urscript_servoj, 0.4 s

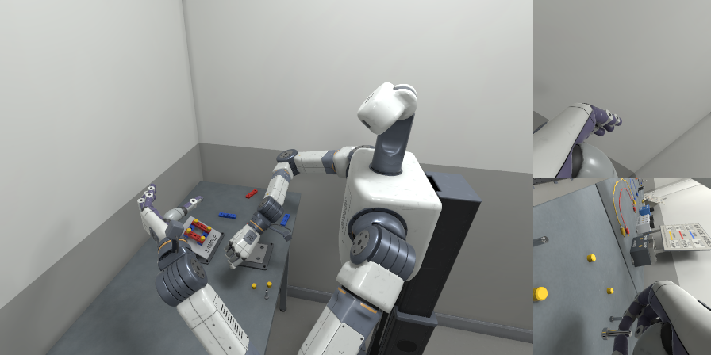R joints 69 32 -94 121 24 -46 12, 468 52 84, 58 9 -81, 3 99 14, 0, tips 18 36 106, 19 54 108, 7 44 66, -10 40 59, -21 40 53. L joints 29 39 1 114 97 -44 58, 543 188 426, 3 -99 13, -99 -5 -14, 96, tips 15 12 123, 21 -106 124, 4 -106 125, -13 -107 122, -28 -104 102. Torso joints 771. Camera 204 693 784, 19 -86 -48, -97 -22 0
servoj([1.1969, 0.5652, -1.6350, 2.1199, 0.4103, -0.7991, 0.2045]) # right
rq_move(255) # right
set_thumb([0.018, 0.036, 0.106]) # right
set_index([0.019, 0.054, 0.108]) # right
set_middle([0.007, 0.044, 0.066]) # right
set_ring([-0.010, 0.040, 0.059]) # right
set_little([-0.021, 0.040, 0.053]) # right
servoj([0.4982, 0.6739, 0.0238, 1.9879, 1.6973, -0.7714, 1.0065]) # left
rq_move(0) # left
set_thumb([0.015, 0.012, 0.123]) # left
set_index([0.021, -0.106, 0.124]) # left
set_middle([0.004, -0.106, 0.125]) # left
set_ring([-0.013, -0.107, 0.122]) # left
set_little([-0.028, -0.104, 0.102]) # left
set_torso([0.771])

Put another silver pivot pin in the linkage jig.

servoj([1.2057, 0.8656, -1.6629, 2.2275, 0.4150, -0.6662, 0.1806]) # right
set_thumb([0.018, 0.037, 0.105]) # right
set_index([0.019, 0.053, 0.107]) # right
set_middle([0.007, 0.044, 0.067]) # right
set_ring([-0.010, 0.042, 0.059]) # right
set_little([-0.022, 0.041, 0.054]) # right
servoj([0.4987, 0.6736, 0.0226, 1.9878, 1.6964, -0.7709, 1.0067]) # left
